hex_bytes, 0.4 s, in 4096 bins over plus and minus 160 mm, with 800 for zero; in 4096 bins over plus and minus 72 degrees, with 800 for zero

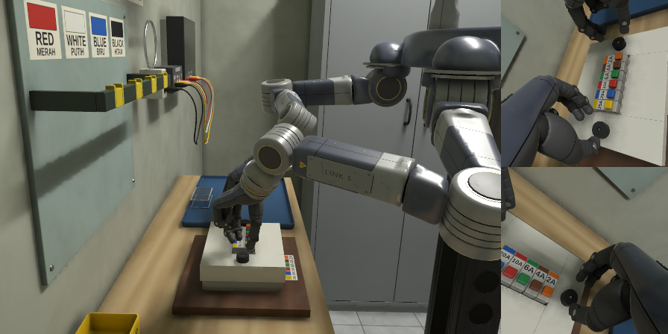R -6 356 932, 0 100 0, -100 0 6, 30, tips 15 25 125, 23 69 125, 6 69 125, -10 40 66, -21 39 59. L -9 357 762, 0 100 0, 62 0 -78, 30, tips 15 -25 124, 24 -70 126, 6 -69 125, -10 -40 66, -21 -39 60. Base. Camera 483, 1 26 96, 100 -2 0

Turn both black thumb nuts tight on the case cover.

7F97FE8287FB7FE552B0E8008008008008008008008008008008008008008008008007FC8188008028B9B05800800800800800800800800800800800800800800800800800800
